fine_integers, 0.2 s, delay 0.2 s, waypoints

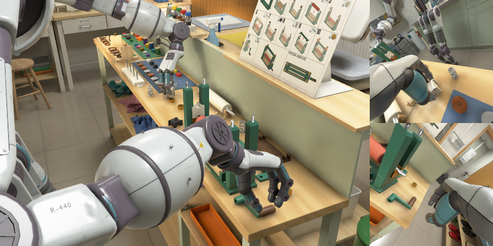R 495 -430 93, 16 -17 -97, 99 7 15, 25, tips 21 35 153, 30 80 155, 5 80 154. L 575 457 34, -3 -4 -100, 62 78 -5, 28, tips 22 -34 152, 30 -83 154, 6 -83 154. Base. Camera 77 -1001 672, 32 82 -47, 92 -38 -4
49518,-42952,9340,19920,21143,-169,2465,2144,3528,15311,2970,8027,15456,549,8039,15433,57511,45660,3393,-10332,-29503,747,2802,2150,-3412,15237,2994,-8250,15407,556,-8258,15374,0,0,0

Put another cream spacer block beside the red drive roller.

49482,-42953,9362,19976,21142,-174,2497,2207,3482,15353,3013,8031,15387,547,8045,15430,57550,45438,4794,-10220,-29568,731,1415,2353,-5486,14608,2904,-6944,15038,583,-7497,15099,-45,7,3
